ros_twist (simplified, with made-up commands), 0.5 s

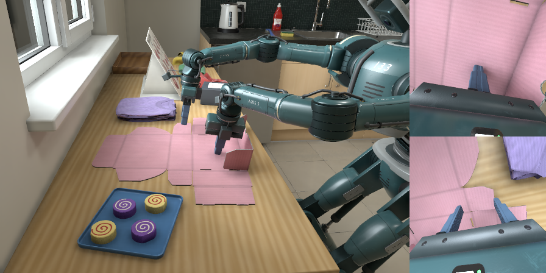R 652 -167 53, 14 6 -99, 1 -100 -6, 70. L 543 8 17, 14 -22 -96, -99 -1 -14, 0. Base. Camera 647 887 488, -6 -90 -43, -100 5 4

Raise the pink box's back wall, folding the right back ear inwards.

right_twist: {linear: {x: 0.000, y: 0.007, z: -0.053}, angular: {x: 0.00, y: 0.00, z: 0.00}}
right_gripper: {position: 0.070}
left_twist: {linear: {x: 0.000, y: 0.000, z: 0.000}, angular: {x: 0.00, y: 0.00, z: 0.00}}
left_gripper: {position: 0.000}
cmd_vel: {linear: {x: 0.000, y: 0.000}, angular: {z: 0.000}}
